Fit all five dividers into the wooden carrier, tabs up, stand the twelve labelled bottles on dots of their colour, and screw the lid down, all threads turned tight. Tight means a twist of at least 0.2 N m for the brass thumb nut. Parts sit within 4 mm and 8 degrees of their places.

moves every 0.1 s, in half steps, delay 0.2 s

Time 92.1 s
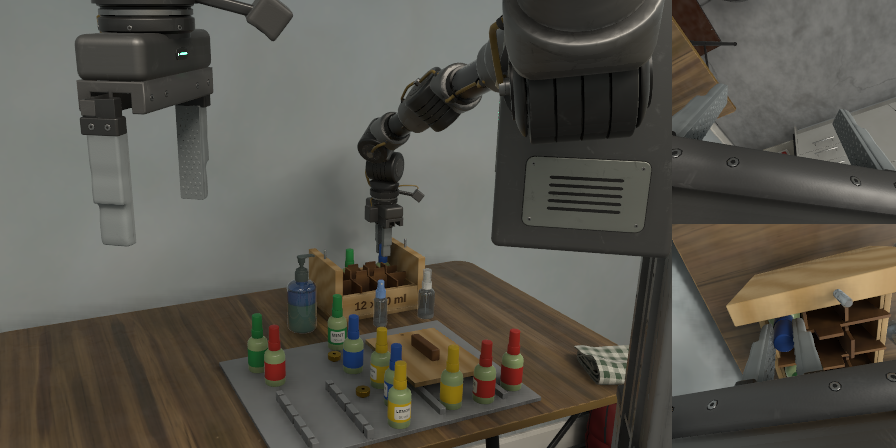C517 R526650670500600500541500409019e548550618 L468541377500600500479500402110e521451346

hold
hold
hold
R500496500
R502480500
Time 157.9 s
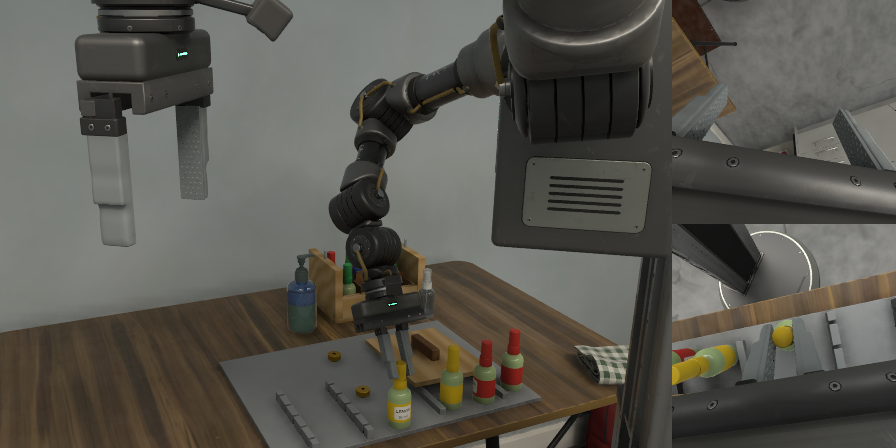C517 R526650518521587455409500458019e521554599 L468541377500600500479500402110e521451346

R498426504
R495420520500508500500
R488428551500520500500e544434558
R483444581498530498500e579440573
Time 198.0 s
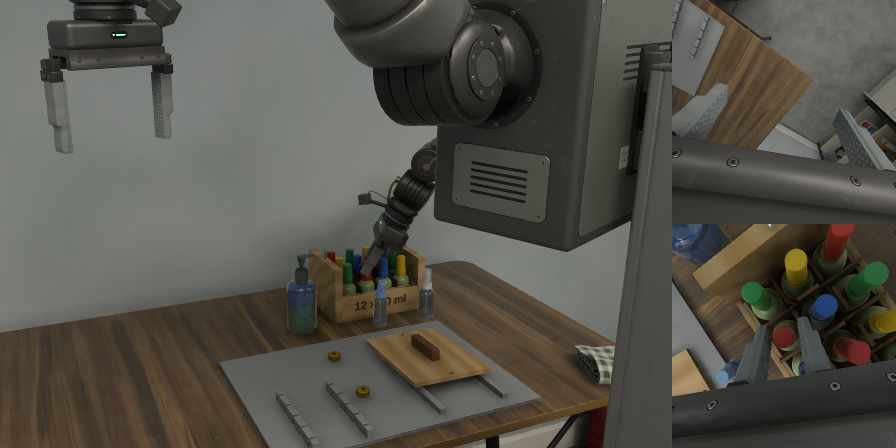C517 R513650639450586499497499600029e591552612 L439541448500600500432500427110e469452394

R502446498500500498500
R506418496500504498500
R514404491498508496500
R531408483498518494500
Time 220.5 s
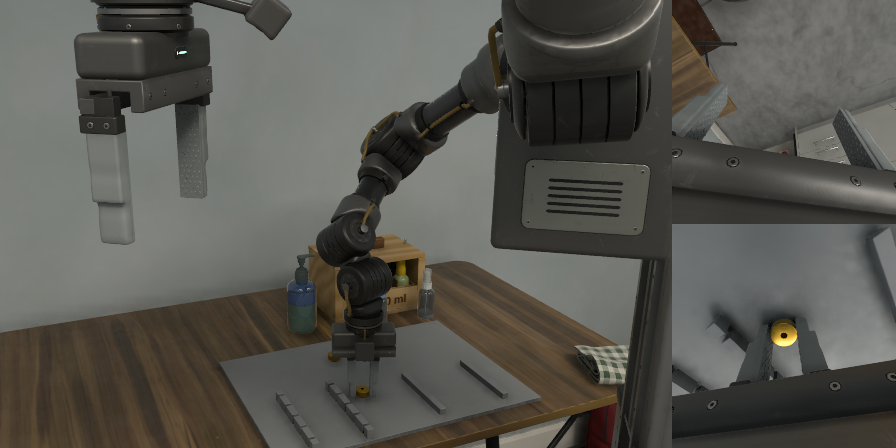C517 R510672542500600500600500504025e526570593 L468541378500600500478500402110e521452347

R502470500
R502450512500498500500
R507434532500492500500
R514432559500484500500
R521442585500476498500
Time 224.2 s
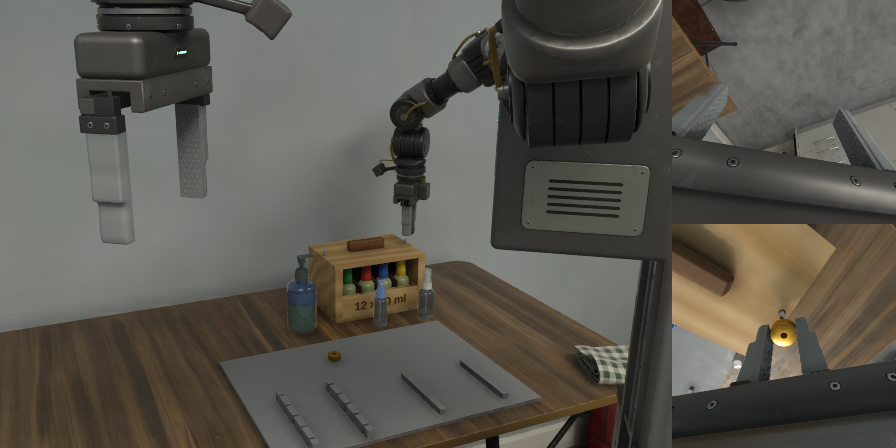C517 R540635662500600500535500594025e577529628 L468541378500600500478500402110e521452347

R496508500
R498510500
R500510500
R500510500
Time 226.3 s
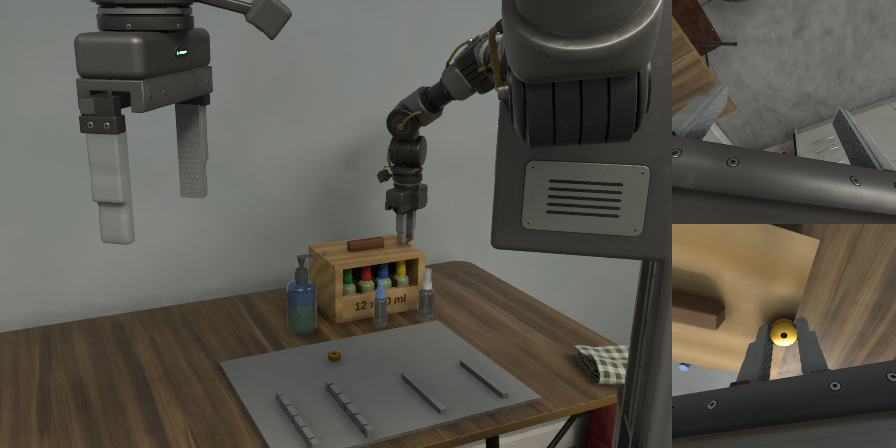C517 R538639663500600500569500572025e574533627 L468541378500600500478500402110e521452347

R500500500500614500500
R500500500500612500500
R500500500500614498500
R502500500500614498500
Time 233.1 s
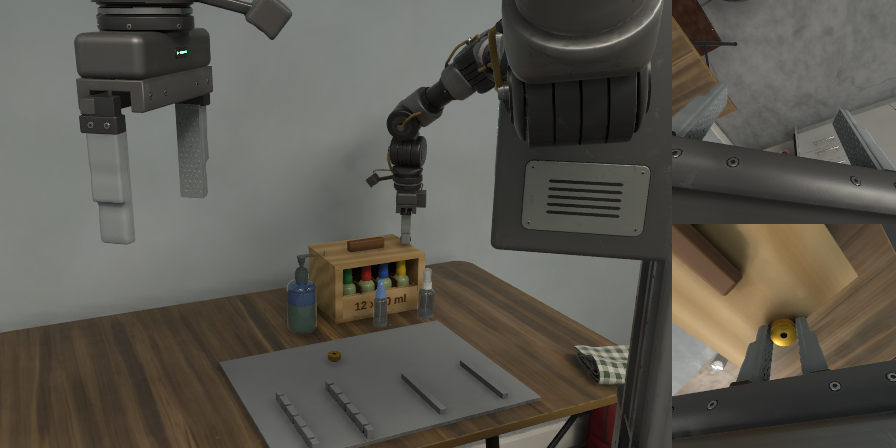C517 R538640663500600500521500598025e573532627 L468541378500600500478500402110e521452347

R500500500500616500500
R500500500500616498500e498502498
R500500500500616498500
R500500500500618500500
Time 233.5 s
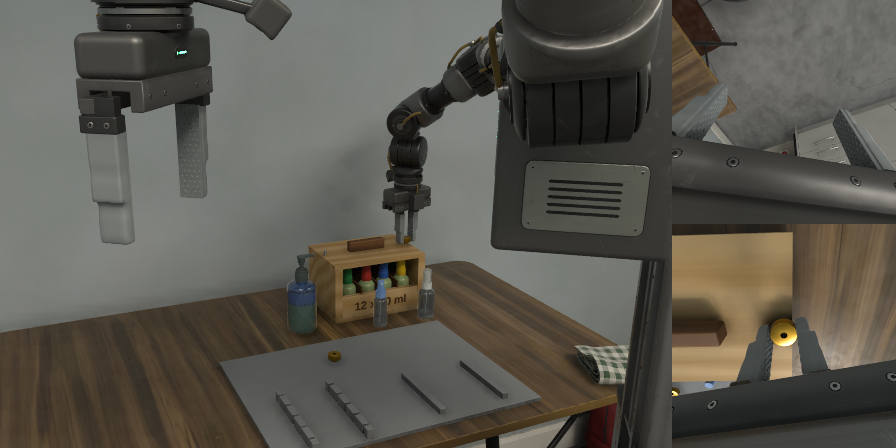C517 R538640663500600500586500550025e574534627 L468541378500600500478500402110e521452347

R500500500500618500500
R502500500500618498500
R502500500500616498500
R502500500500616498500
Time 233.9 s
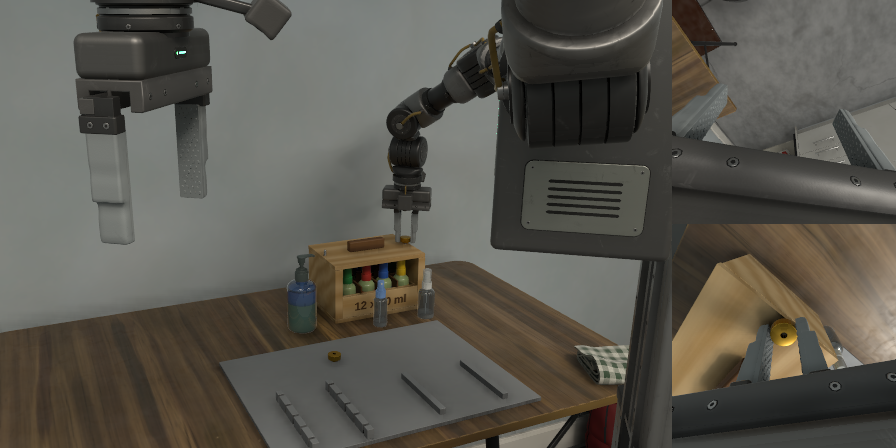C517 R538640663500600500595500470025e575535627 L468541378500600500478500402110e521452347

R502500500500616498500
R502500500500616500500
R502500500500618500500e502500500
R502500500500618500500
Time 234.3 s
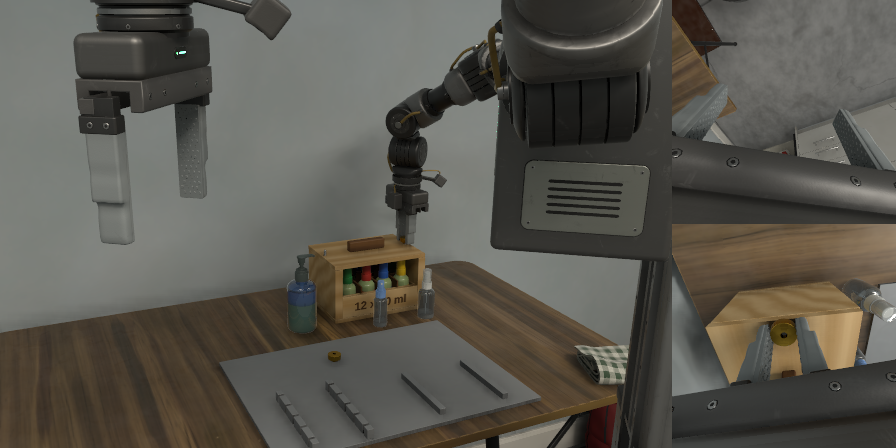C517 R538640663500600500543500410025e575536627 L468541378500600500478500402110e521452347

R502500500500618498500
R502500500500616498500
R502500500500616500500
R502500500500616500500
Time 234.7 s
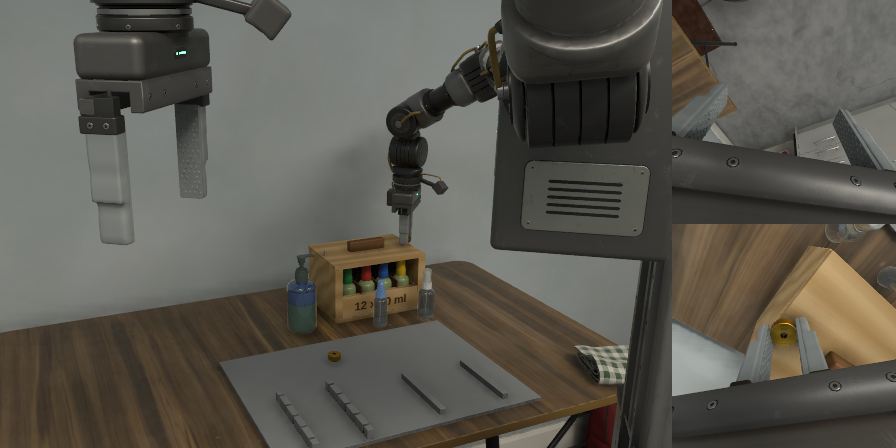C517 R538640663500600500461500408025e576537627 L468541378500600500478500402110e521452347

R502500500500618500500
R502500498500618500500
R500500498500610498500
R500500498500570498500
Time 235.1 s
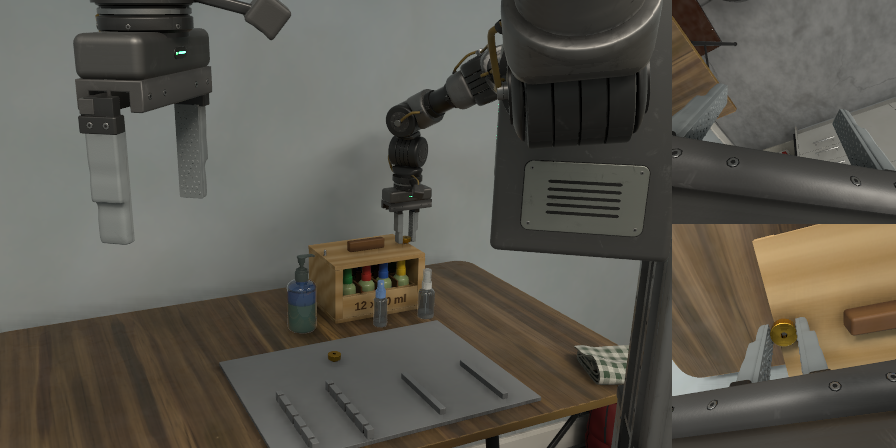C517 R538640663500600500406500466025e577539626 L468541378500600500478500402110e521452347

R500500498500528500500
hold
hold
R502500498500486500510
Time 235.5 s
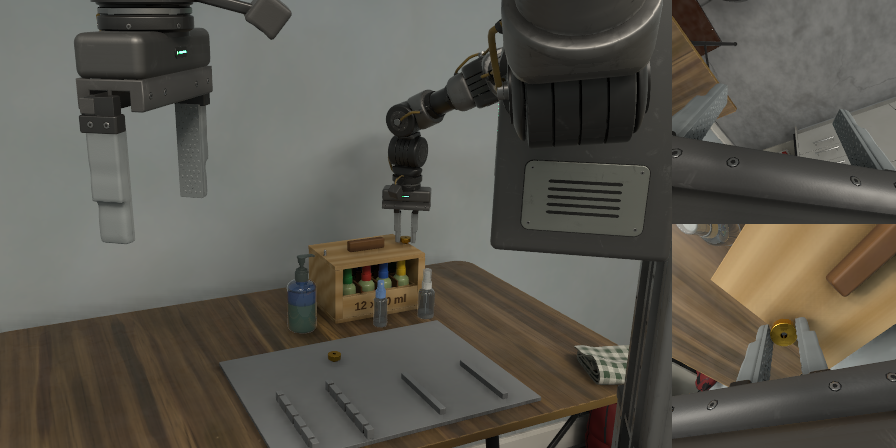C517 R538640663500600500402500518025e577540626 L468541378500600500478500402110e521452347

R502500498500470500509
R500500500500438500500e494490502
R498500500500410500500
R498498500500394500500
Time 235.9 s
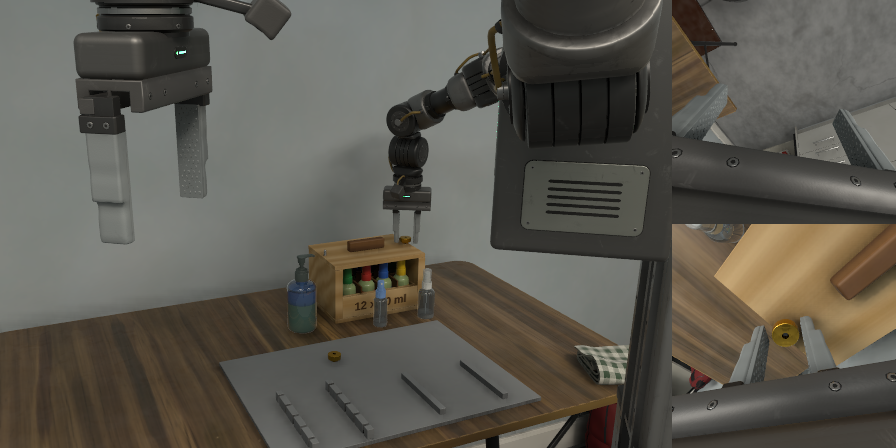C517 R539640662500600500400500509035e577540626 L468541378500600500478500402110e521452347

R500500500500390500500
R500500502500392500500
R500500500500392500500
R500500500500392500500
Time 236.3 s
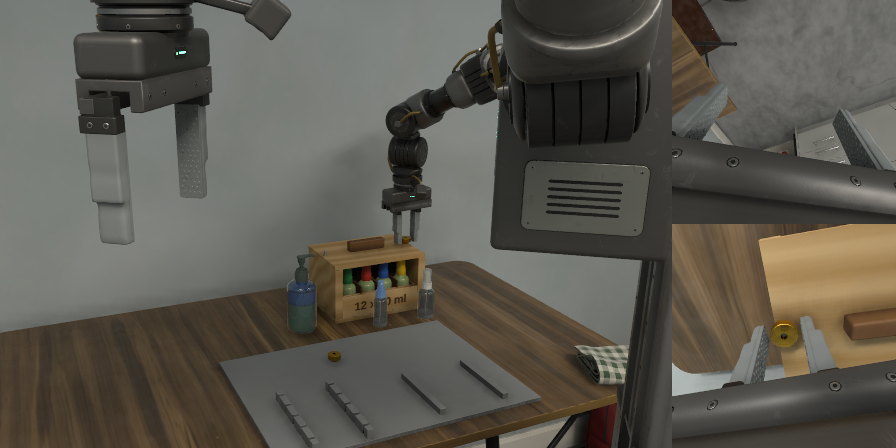C517 R538640663500600500418500443034e576538626 L468541378500600500478500402110e521452347

R500498500500390500500
R500498500498390500500
R500500500498390500500
R500500500500390500500
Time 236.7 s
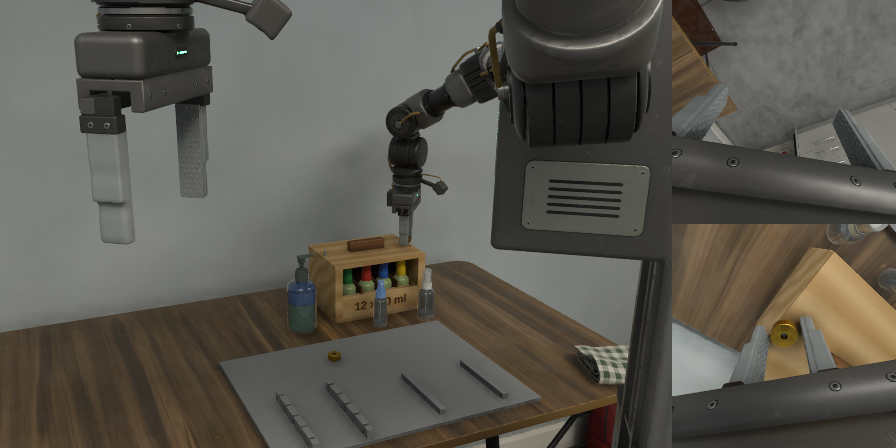C517 R538640663500600500482500402034e576537627 L468541378500600500478500402110e521452347

R500500500500390500500
R502500500500390500500e494486502
R500500498500392502500
R500498500500392502500
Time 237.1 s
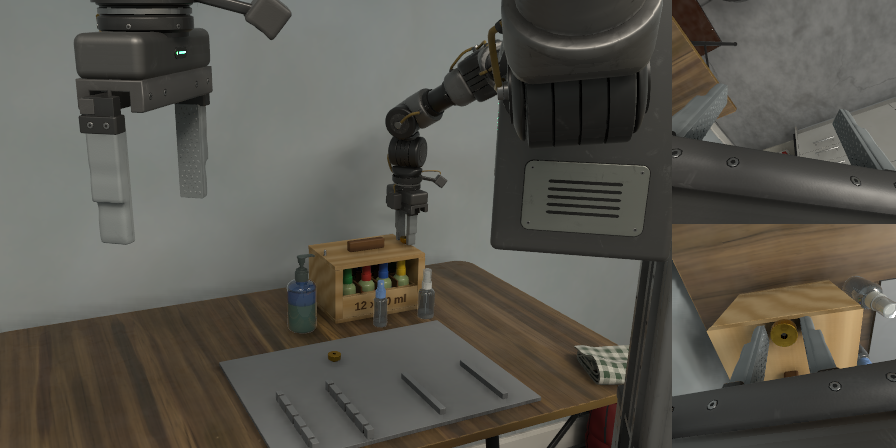C517 R538640663500600500556500417034e575536627 L468541378500600500478500402110e521452347

R502500500500390500500
R500500500500390500500
R500500500500390500500
R498500500500390500500
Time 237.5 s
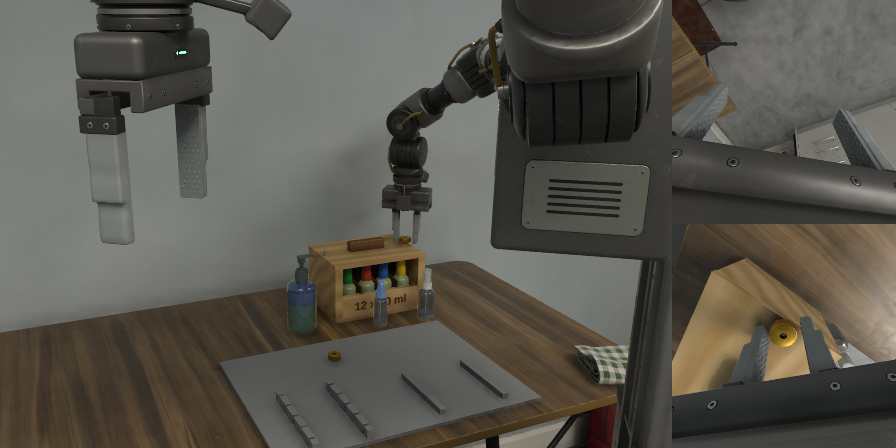C517 R538640663500600500598500481034e574534627 L468541378500600500478500402110e521452347

R500500500500390500500
R500500498500392500500
R502498500500390500500
R500498500500390500500
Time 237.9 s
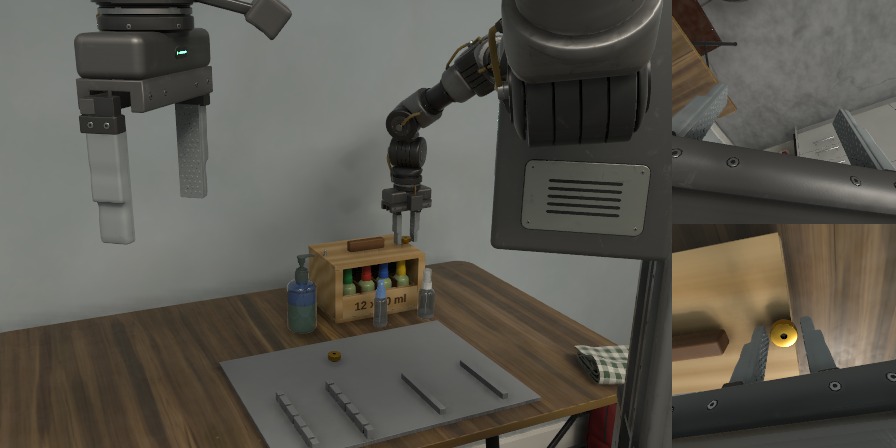C517 R538640663500600500583500556034e573533627 L468541378500600500478500402110e521452347

R500500500500390500500
R500500500498390500500
R500500500498390500500e492486498
R500500500500392502500
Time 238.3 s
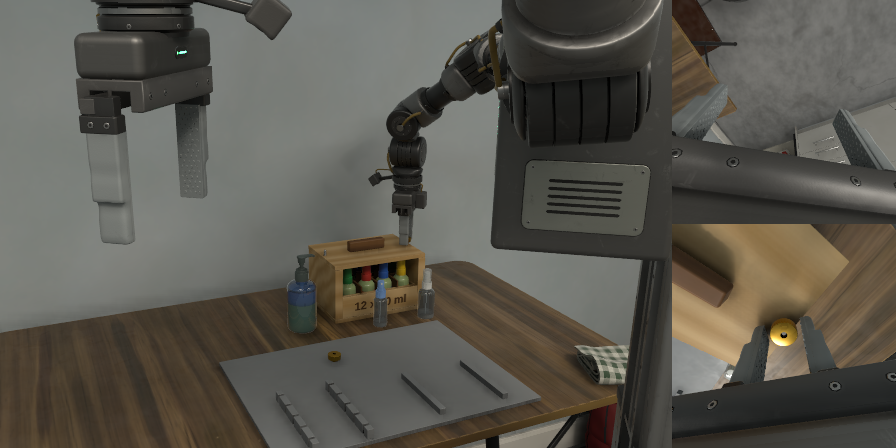C517 R538640663500600500520500598034e573532627 L468541378500600500478500402110e521452347

R500500500500392500500
R502500500500392500500
R498498500500398500500
R500500498500434500500
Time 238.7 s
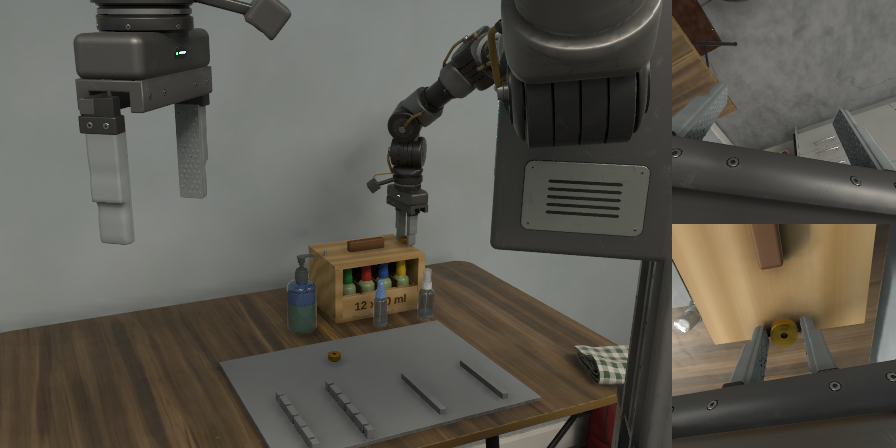C517 R539640663500600500445500583034e572530627 L468541378500600500478500402110e521452347

R500500498500474500500
hold
hold
hold
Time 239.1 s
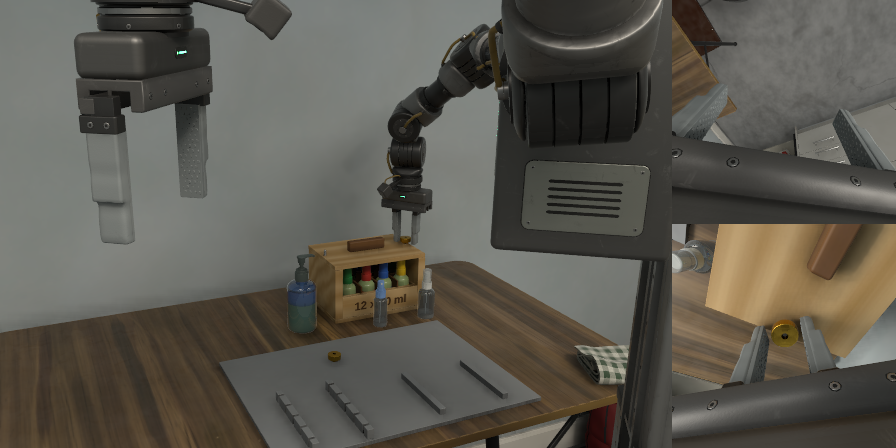C517 R538640662500600500412500548034e571529628 L468541378500600500478500402110e521452347

R500500500500512500487
R500500500500530500500
R500500500500564500500
R502500500500596500500
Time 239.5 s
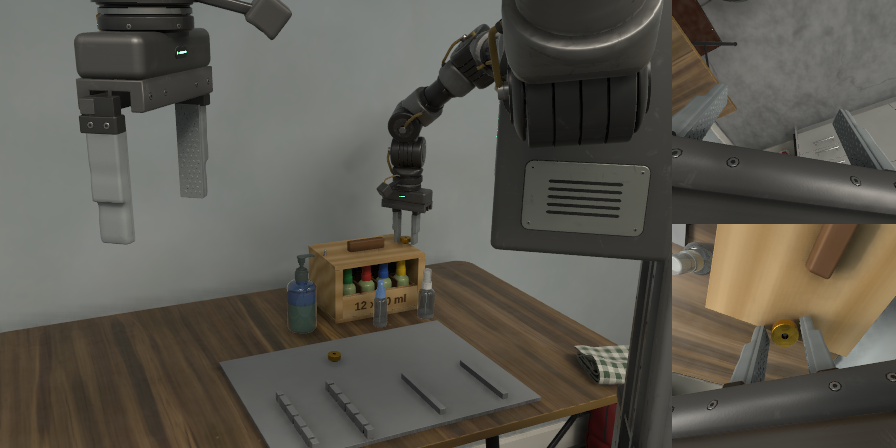C517 R538640663500600500415500552027e571530628 L468541378500600500478500402110e521452347

R502500500500612500500
R502500500500614500495
R502500500500618500500
R502500500500616500500
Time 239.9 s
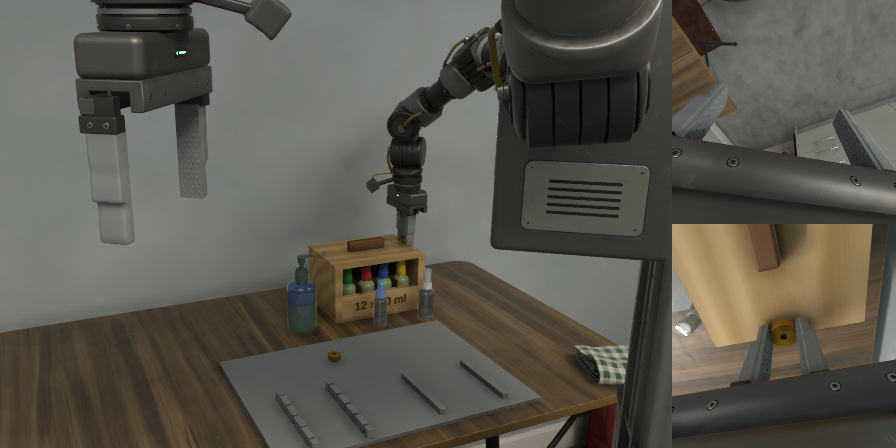C517 R538640663500600500466500594025e572531627 L468541378500600500478500402110e521452347

R502500500500616500500
R502500500500618500500
R502500500500618500500
R502500500500616500500e502502500
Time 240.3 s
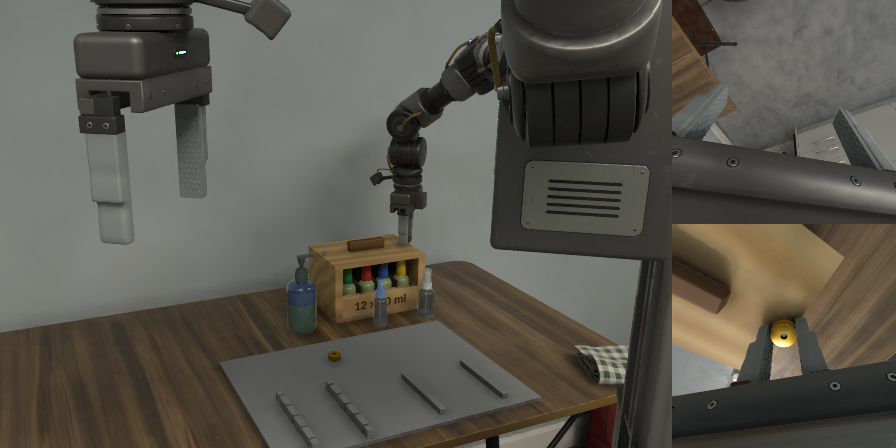C517 R538640663500600500547500588025e573533627 L468541378500600500478500402110e521452347

R502500498500616500500
R502500498500616500500
R502500498500616500500
R502500498500616500500
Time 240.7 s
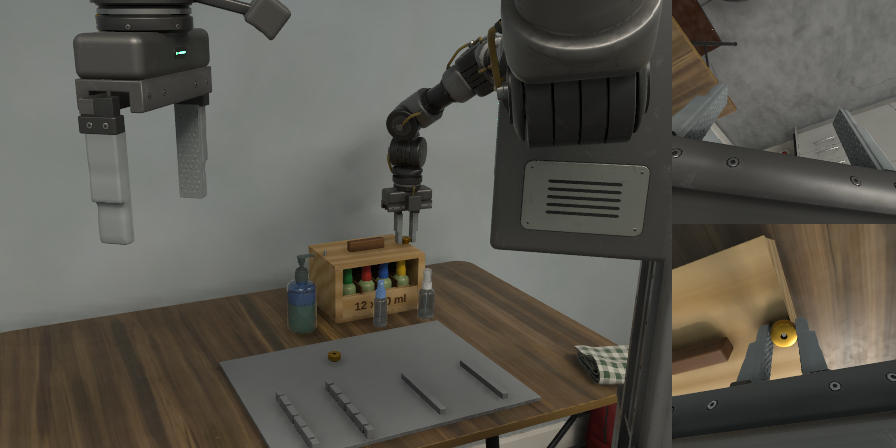C517 R538640663500600500597500525025e574534627 L468541378500600500478500402110e521452347

R500500498500616500500
R500500498500616500500
R500500498500616500500
R500500500500616500500
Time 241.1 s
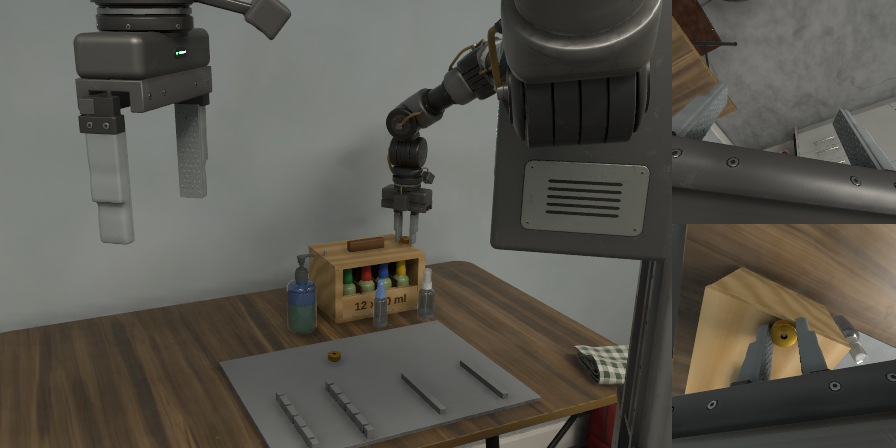C517 R538640663500600500584500445025e575535627 L468541378500600500478500402110e521452347

R500500500500618500500e498502500
R500500500500616500500
R500500500500616500500
R500500500500618500500
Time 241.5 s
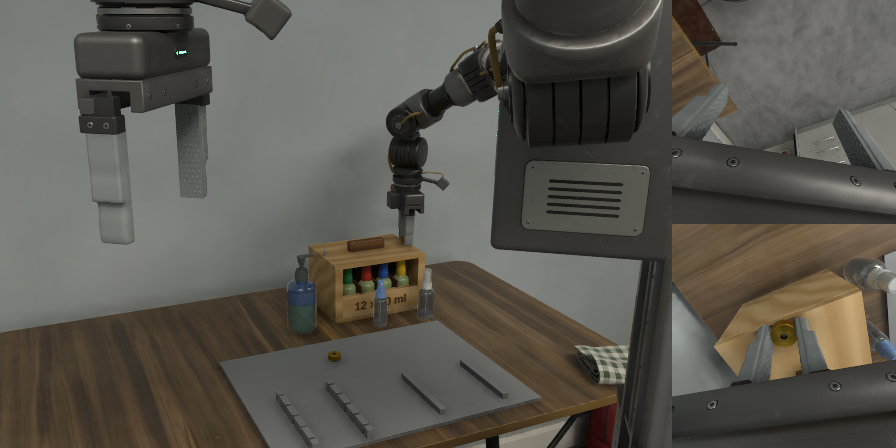C517 R538640663500600500516500401025e575537627 L468541378500600500478500402110e521452347

R500500500500616500500
R500500500500618500500
R500500500500616500500
R500500500500616500500
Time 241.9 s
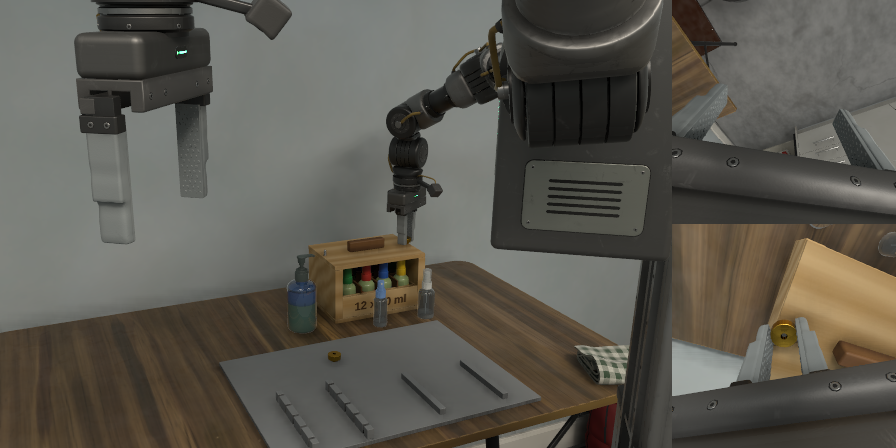C517 R538640663500600500438500422025e576538627 L468541378500600500478500402110e521452347

R500500500500618498500
R500500500500610498500
R500500500500570500500
hold
